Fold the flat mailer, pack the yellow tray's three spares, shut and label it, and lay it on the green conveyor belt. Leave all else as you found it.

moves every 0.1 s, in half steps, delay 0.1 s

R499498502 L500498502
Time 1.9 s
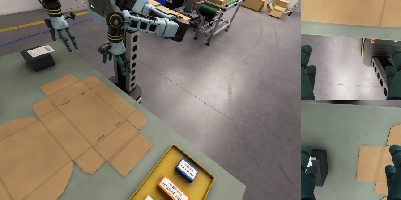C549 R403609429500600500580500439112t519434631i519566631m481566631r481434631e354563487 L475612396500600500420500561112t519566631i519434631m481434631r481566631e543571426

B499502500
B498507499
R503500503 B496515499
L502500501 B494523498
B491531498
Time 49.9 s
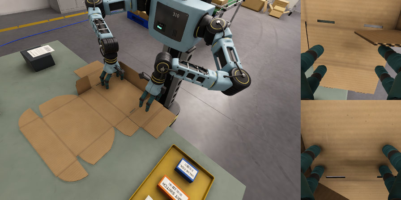C549 R466647405500600500436500423092t519447631i519555631m481555631r481447631e437580475 L519634360488599495555511583080t519548631i519452631m481451631r481549631e599589359

L490460443548436530500
L487458446551434531500
R499518506497500505500i500500501 L485460446551432531500
R499516506492500508500 L485462446550432529500
R499516506486500512500m500500501 L481470447552430527500
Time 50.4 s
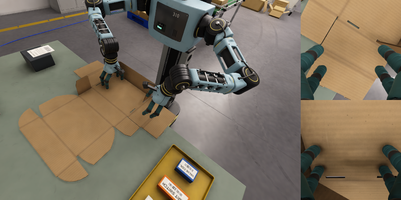C549 R466647405499600499436499423092t519447631i519555631m481555631r481446631e436580475 L517626348464591518511485598080t519548631i519452631m481451631r481549631e608587360

R499516506487498513500 L479480447553430522500e514502505
R499516506487498513500 L475490448554432520500
R499516506485498514500t500499500 L473500449555432516500
R499518504485500514500 L471506449557432513500
R499518504485500514500 L470510452558432511500
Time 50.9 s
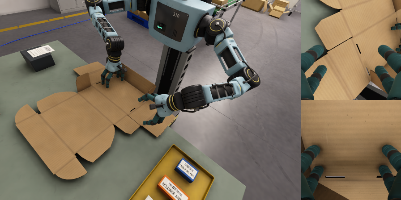C549 R466647406490599488437484424092t519446631i519555631m481555631r481446631e435579478 L512622337439575527470447579080t519548631i519452631m481451631r481549631e611589361

R499518504487500513500 L470512452558432511500
R499518504486498512500 L470514452558432511500
R497518503490498509500 L470524454556434511500
L469536458552440510500
R496516501 L472562470536458506500
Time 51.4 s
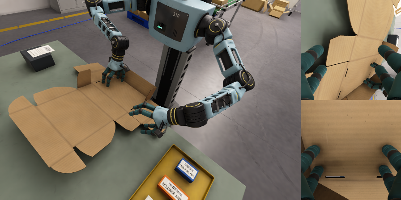C549 R467647406482596478439472426092t519446631i519555631m481555631r481445631e435580480 L506625327422558521448420528080t519548631i519452631m481451631r481549631e609593362

L473582484
L463568509
L453536528500498500500
L453492536e488496495
L465460533498502499500
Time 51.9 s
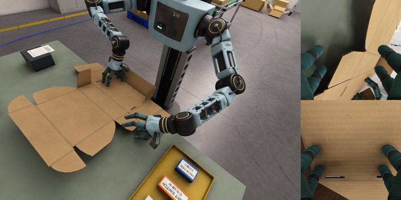C549 R467647406482596478439471426092t519446631i519555631m481555631r481445631e435580480 L499636326418554517447416510080t519548631i519452631m481451631r481549631e603600364

L476440528
L481432531499506496500
L478432536499506496500m500501500
L472436540499508494500
L463444544499508494500
